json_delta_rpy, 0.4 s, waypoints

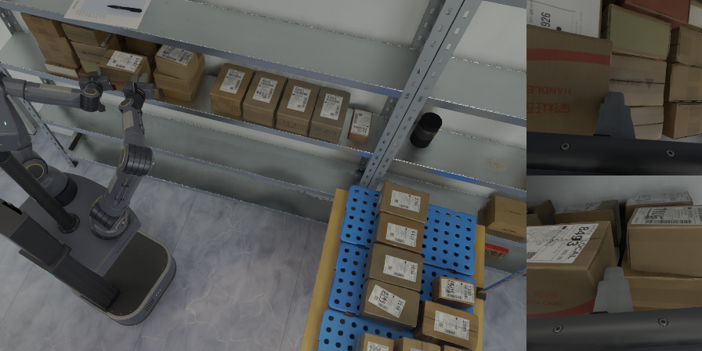R 585 -10 1257, 87 42 -24, 43 -90 -5, 0. L 507 162 1260, 75 57 -34, -60 80 1, 0. Base. Camera -240 -991 2583, 43 22 -87, 48 -87 2

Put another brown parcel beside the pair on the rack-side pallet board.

{"right": {"position": {"x": -48.1, "y": -1.5, "z": 3.4}, "rotation": {"roll": 0.2, "pitch": -0.2, "yaw": 1.6}}, "left": {"position": {"x": -41.0, "y": -18.2, "z": 2.3}, "rotation": {"roll": -0.4, "pitch": -0.4, "yaw": -1.5}}}
